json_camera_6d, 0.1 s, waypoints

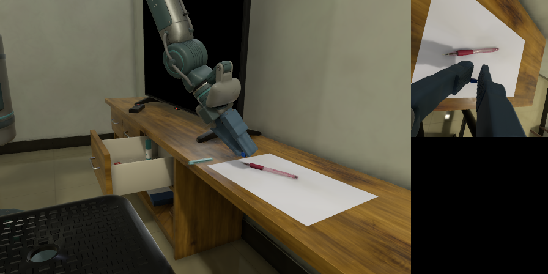R 98 29 625, 57 82 4, 43 -26 -87, 12. Camera 704, 3 -97 -26
{"arm": {"position": [0.098, 0.029, 0.625], "rotation": [0.700, -0.510, 0.500, 0.428, -0.262, -0.865], "gripper": 0.012}}

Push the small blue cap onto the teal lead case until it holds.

{"arm": {"position": [0.090, 0.020, 0.645], "rotation": [0.719, -0.443, 0.535, 0.438, -0.309, -0.844], "gripper": 0.010}}
